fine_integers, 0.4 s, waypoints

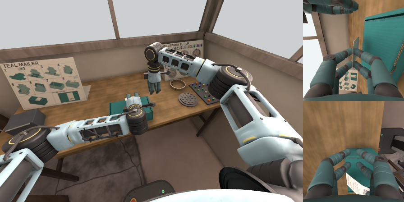R 573 -153 956, 0 0 -100, -100 1 0, 11, tips 19 -14 131, 19 14 131, -19 14 131, -19 -14 131. L 522 -25 969, 91 0 -41, -41 1 -91, 0, tips 18 5 130, 19 -7 131, -19 -7 130, -19 4 130. Base. Camera 132 -21 1351, 66 -18 -73, -26 -97 0
57278,-15319,95586,22073,-22343,-9,1137,1864,-1378,13142,1857,1379,13091,-1857,1374,13118,-1857,-1425,13128,52161,-2459,96875,-15068,15202,-9785,0,1835,463,13019,1857,-707,13051,-1857,-708,13041,-1857,448,13003,0,0,0

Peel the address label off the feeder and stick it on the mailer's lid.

57246,-15258,95601,22066,-22337,4,1120,1863,-1366,13096,1857,1355,13074,-1857,1404,13173,-1857,-1384,13060,52233,-2326,96805,-15070,15210,-9791,45,1836,-173,12723,1857,718,12345,-1857,661,12306,-1857,-765,12386,5,-1,3
